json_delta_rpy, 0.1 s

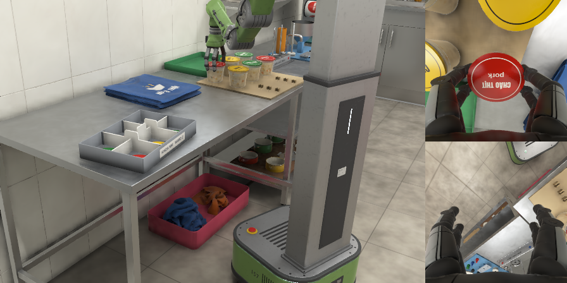R 297 -510 209, 0 0 -100, 40 91 0, 126, tips 18 -74 147, 18 74 147, -18 74 147, -18 -74 147. L 573 31 83, 0 -1 -100, -49 87 -1, 75, tips 18 48 147, 18 -44 147, -18 -44 147, -18 43 147. Base. Camera -1074 1273 610, 73 -55 -40, -59 -81 2

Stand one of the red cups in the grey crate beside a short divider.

{"left": {"position": {"x": 0.4, "y": -0.2, "z": 11.9}, "rotation": {"roll": 0.4, "pitch": -0.3, "yaw": 0.0}, "grip": 0.48}}
